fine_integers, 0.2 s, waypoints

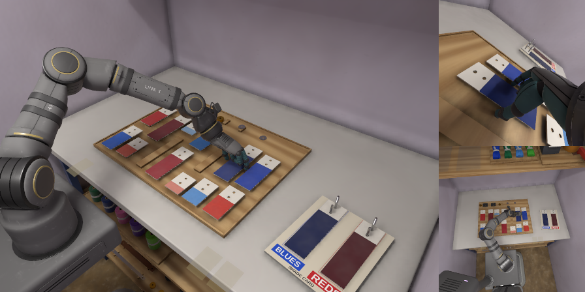R 541 -164 22, 23 -1 -97, -1 -100 1, 41, tips 13 3 105, 12 76 105, 5 37 63. Base. Camera -22 -612 651, 58 53 -62, 65 -76 -4
54149,-16351,2237,31093,-66,3594,4091,1258,268,10463,1237,7567,10539,515,3673,6286,0,0,0

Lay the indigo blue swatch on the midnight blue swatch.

54149,-16350,2245,31093,-63,3591,3517,1258,666,10463,1238,7107,10539,515,3630,6264,0,7,1
